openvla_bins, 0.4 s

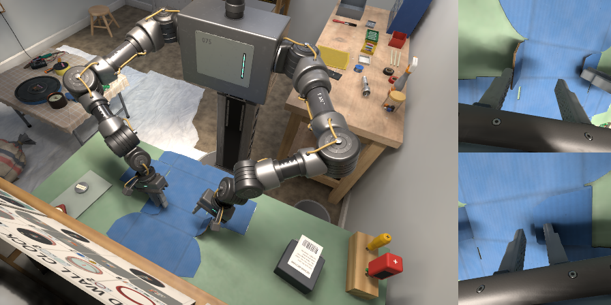R -256 192 962, 25 83 51, -89 -1 45, 27. L -87 220 877, -48 52 70, -79 -60 -9, 61. Base. Camera 922, 5 -61 -79

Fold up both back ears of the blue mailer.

128 128 128 128 128 128 59 106 121 138 122 127 128 89 128 128 128
